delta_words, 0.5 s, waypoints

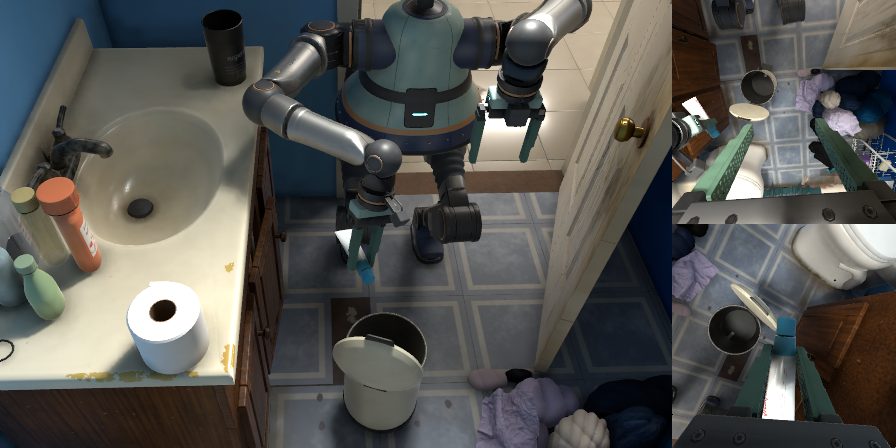R 51 949 732, -15 95 -29, -89 -25 -37, 30. L 292 733 807, 0 100 0, 100 0 3, 80. Camera 1658, 0 75 66, 100 0 0

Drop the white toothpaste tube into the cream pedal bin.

R right 71 down 152 away 24 tipaway 1 ccw 24 tipleft 5 close 8 L right 0
